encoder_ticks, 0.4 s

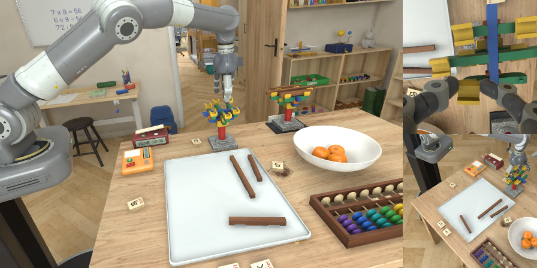R joints 16 52 42 58 -59 94 -75, 759 55 248, 1 4 -100, 41 91 4, 24, tips 0 -25 175, 30 98 176, 0 22 177, -30 95 176. Torso joints 713. Base. Camera 276 -743 552, 37 81 -45, 89 -44 -7
2230,2643,2524,2708,1378,3120,1193,24,0,-25,175,30,98,176,0,22,177,-30,95,176,713,0,0,2048

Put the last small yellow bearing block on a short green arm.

2066,2768,2474,2444,1322,3240,1034,9,0,-9,169,30,97,176,0,-2,167,-30,94,176,713,0,0,2048
